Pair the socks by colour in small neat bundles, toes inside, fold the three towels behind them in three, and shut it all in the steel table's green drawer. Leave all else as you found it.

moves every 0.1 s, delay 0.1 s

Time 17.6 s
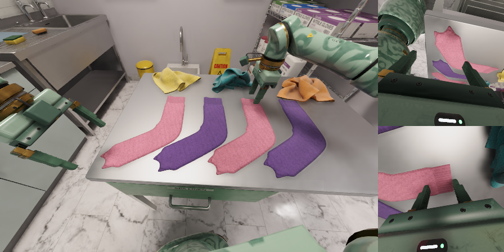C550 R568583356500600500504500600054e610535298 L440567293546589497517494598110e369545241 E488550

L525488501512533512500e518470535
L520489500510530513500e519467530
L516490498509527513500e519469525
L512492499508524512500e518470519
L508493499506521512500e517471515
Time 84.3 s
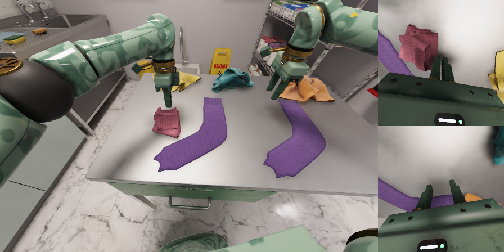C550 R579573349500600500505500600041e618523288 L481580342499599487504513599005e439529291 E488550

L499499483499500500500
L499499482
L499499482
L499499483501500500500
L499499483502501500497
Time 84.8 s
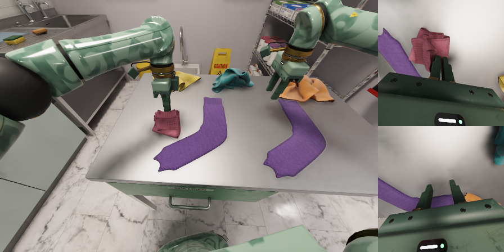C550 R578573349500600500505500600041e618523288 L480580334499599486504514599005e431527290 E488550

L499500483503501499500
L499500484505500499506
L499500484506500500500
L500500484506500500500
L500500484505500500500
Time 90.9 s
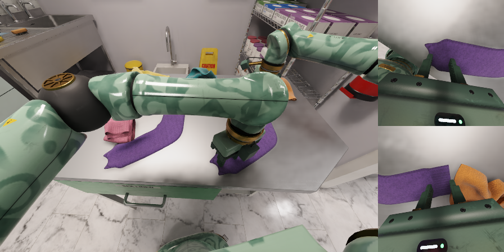C550 R569587357500600500505500600041e610528297 L528587290500600500589500546039e455535290 E488550

R498504497 L500503500
hold
hold
L500500499
R500499499500500499500
R500500499 L500501499
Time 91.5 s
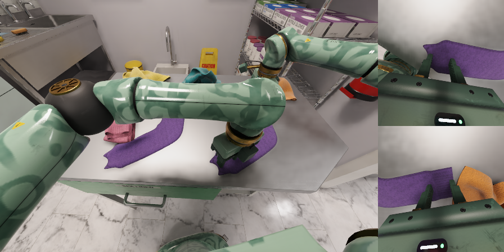C550 R569589356500600500505500600041e610529296 L528589290500600500588500547039e455536290 E488550

R500502500
R500503500 L500502499
R500503500 L500502500
R500502499500500500497 L500502500
R500502499 L500502499
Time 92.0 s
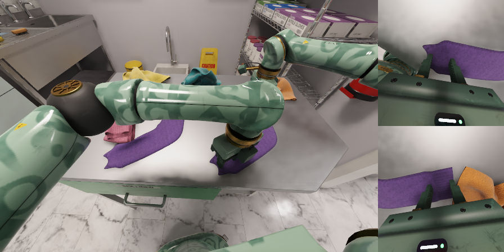C550 R569591356501600500505500600041e610530297 L528590290500600501588500547039e455537290 E488550

R500503499 L500503499
hold
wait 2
R500502500500500500503
hold
hold
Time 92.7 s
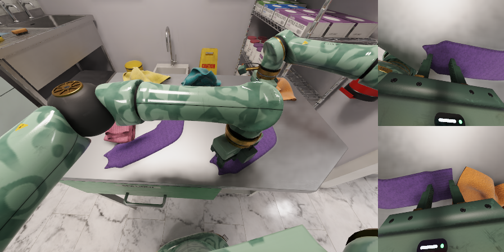C550 R569591356501600500505500600041e610530297 L528590291500600501588499547039e456537290 E488550

hold
hold
R500502499500500500493 L500502500500500501495
R500503498 L501502500
R501503497500500500494 L502502501499500500494
R501502496 L503502501499500500500
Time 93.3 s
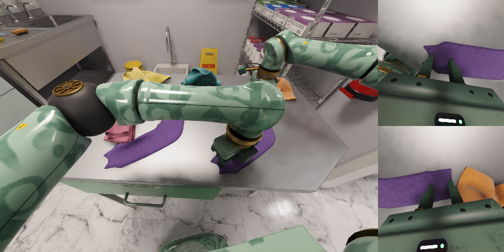C550 R568591356500600500505500600028e610530297 L528590291500600501588500547028e456537290 E488550

R500503497500500500495 L503502501500500500494
R500503497 L503502501
R500503496499500500494 L502502501500500501494
R500503496 L502502501
R501503497500500500494 L503502501500501500495
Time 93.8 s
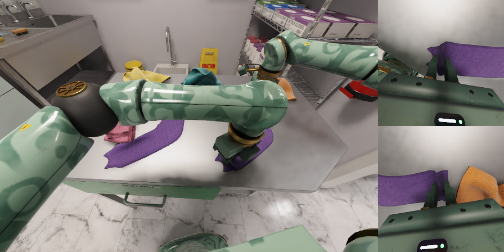C550 R568591354500600500505500600017e611530296 L529590291500600501588500547016e457537290 E488550

R501503497500500500500 L503502501
R501503496500500500496 L503502501500500500496
R500503496 L503502502
R500503496 L502502502500500500495
R500503497499500500500 L502503501
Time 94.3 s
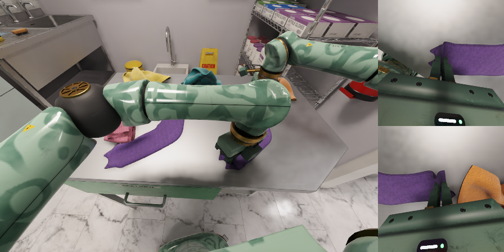C550 R568591353500600501505499600006e612530295 L531590292500600501589500546003e459537290 E488550

R500502497 L502502501
R501503498
hold
hold
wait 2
R498493498 L498493498499500501500
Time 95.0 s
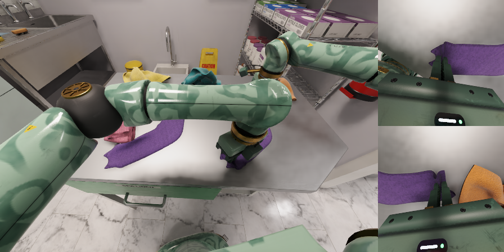C550 R568591352500600501505499600006e613530295 L531590292500600501589500546003e459538289 E488550

R496483496499499499500 L496483497
R490471495499499500495 L491471495499500500500
R485465493 L485465494
R480465493500500500500 L480465494
R477468494 L478467494
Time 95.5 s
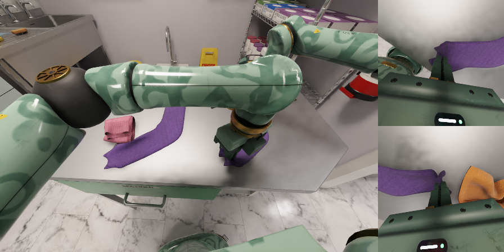C550 R565581350500600499504501600004e611526295 L528580291500600500589500546003e456530290 E488550

R474472495 L475471494
R471475495 L472475495
R468478495 L468478495
R465479495 L465479495
R463481496 L462481496
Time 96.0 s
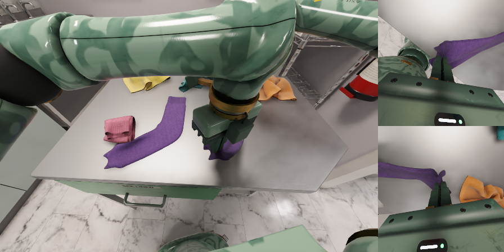C550 R551567347501600500504500600004e604518299 L514565288500600500589500546003e442518289 E488550

R461483496 L461484496e463490493
R460487496 L460486497e462494492
R460490497 L460490497e461498491
R461494498 L460494498
R461497498 L461497499
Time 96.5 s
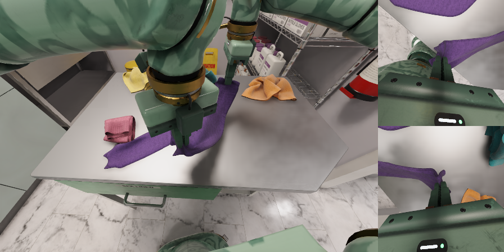C550 R531559346501600499504501600004e590513305 L494557286500600500589500546003e422514285 E488550

R460500498 L460500499
R461501499 L461501499
R464502500 L463502499
R467503500 L467503499
R473503499 L473503499
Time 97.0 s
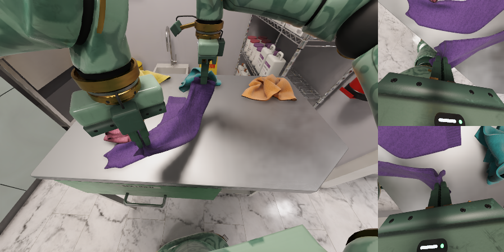C550 R511559346501600499504501600004e573512310 L474557286500600500589500546003e403516278 E488550

R480502499 L480502500
R490501500 L490501500
hold
hold
hold
